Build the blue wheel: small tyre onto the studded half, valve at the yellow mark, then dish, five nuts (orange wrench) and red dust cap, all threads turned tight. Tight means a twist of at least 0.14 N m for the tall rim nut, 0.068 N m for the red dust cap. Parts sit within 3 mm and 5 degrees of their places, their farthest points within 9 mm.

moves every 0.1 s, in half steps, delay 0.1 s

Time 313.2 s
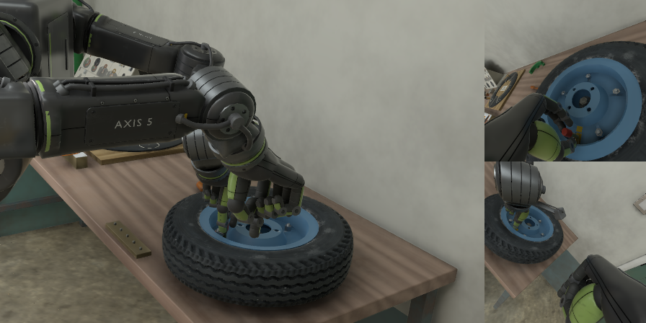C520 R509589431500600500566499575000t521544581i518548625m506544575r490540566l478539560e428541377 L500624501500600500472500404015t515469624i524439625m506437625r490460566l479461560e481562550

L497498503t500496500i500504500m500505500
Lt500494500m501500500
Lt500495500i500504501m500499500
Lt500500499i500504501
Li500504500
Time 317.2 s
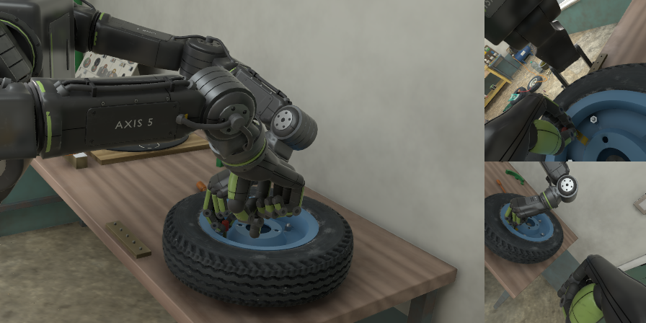C520 R509589431500600500566500575000t521544581i518548625m506544575r490540566l478539560e428541377 L501625503500600499600500500000t523456623i524448624m505443625r490457556l478458551e483559557

L496492499502582499500e490500443
L496492499502556499500
L496492499502528499500
hold
hold
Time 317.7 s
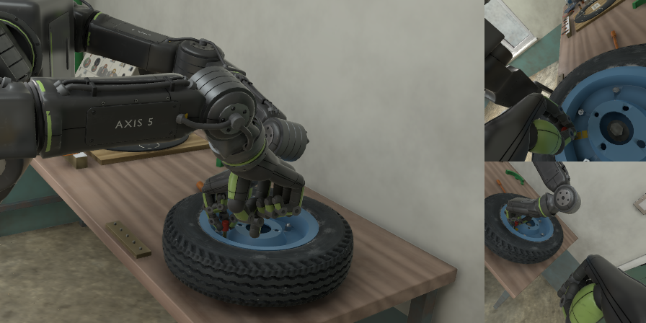C520 R509589431500600500566500575000t521544581i518548625m506544575r490540566l478539560e428541377 L501624502500600500581500441000t523455623i523446625m505443624r490457556l478458551e481559545

Lt495487494m500507496
Lt498494498i499503499m500503499
Lt500501500i500499500m500499500
Lt500503500i500497500m500497500
Lt500504500i500496500m500495500
Lt496513501i501489500m501489500r500502504l500501503
Lt493517501i500488500m501488500r500501503
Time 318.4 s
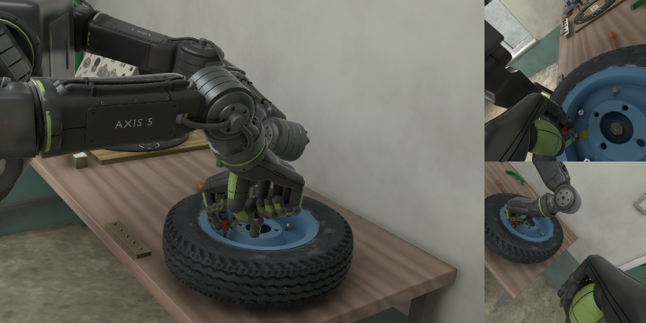C520 R509589431500600500566499575000t521544581i518548625m506544575r490540566l478539560e428541377 L501624502500600500581500441002t524459623i523443625m504440625r490457556l478458551e481558545

Lt492515501i500489500m501495501r500502507l501502506
Lt495506500i500497500m501501500
Lt498500500i500501500m501503500r500500504l500500503
Lr500500502l500500502
L497498505500482500500r500500502l500500502
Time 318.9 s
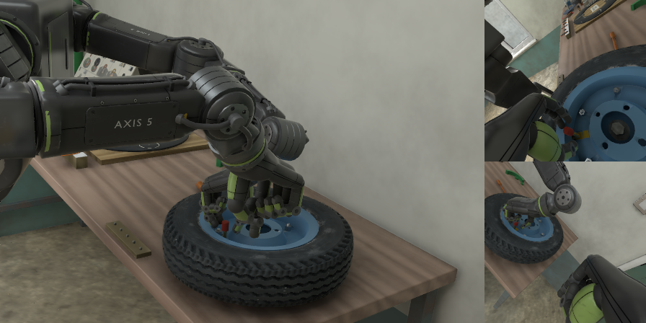C520 R509589431500600500566499575000t521544581i518548625m506544575r490540566l478539560e428540377 L501624502500600500581500441027t516474624i524432625m506433625r490459563l479461557e481558545

L497498503500458500500t499500500
L497498505499432498500
L497498505499410498500r500501501e508512558
L495496505500398500500
L495496504500396500500
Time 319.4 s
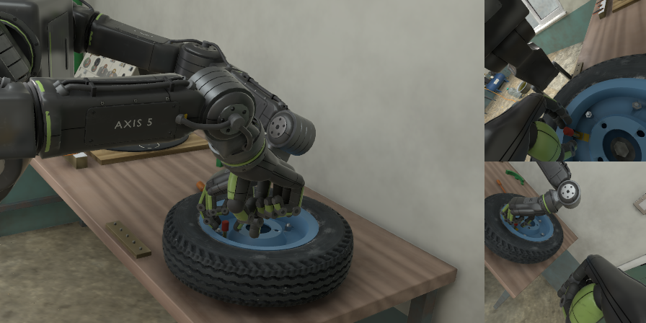C520 R509589431500600500566499575000t521544581i518548625m506544575r490540566l478539560e428540377 L501624502501600500599499483025t515473624i524433625m506433625r490459565l478461559e482561553

L493498504498396501500e495520601
L495498504498396501500e489514603
L494498502498412501500
L494496502500432500500
L496496499500460500500
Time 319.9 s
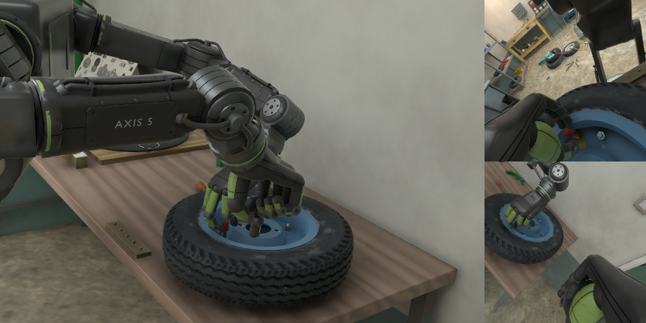C520 R509589431500600500566499575000t521544581i518548625m506544575r490540566l478539560e428541377 L500624503500600500573500568025t515473624i524433625m506433625r490460566l478461559e480565579

L496498501498484501500
hold
hold
Lt500498500i500502500m500503500
Lt500496500i500504500m500505500
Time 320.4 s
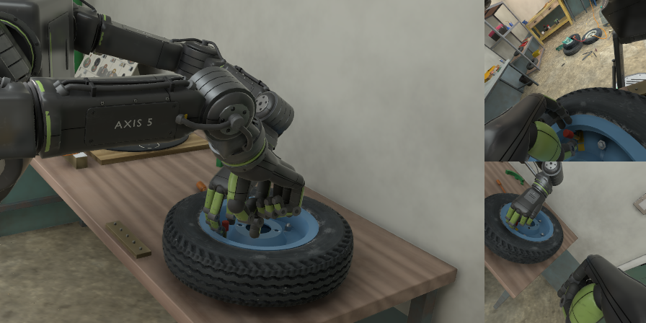C520 R509589431500600500566499575000t521544581i518548625m506544575r490540566l478539560e428541377 L500624503500600500559500581025t515473624i524433625m506433625r490460566l478461559e479565584

hold
L498498501t500496500i500504500m500505500
Lt500497500i500504500m500505500
Lt500497500i500504500m500505500
Lt500497500i500504500m500505500
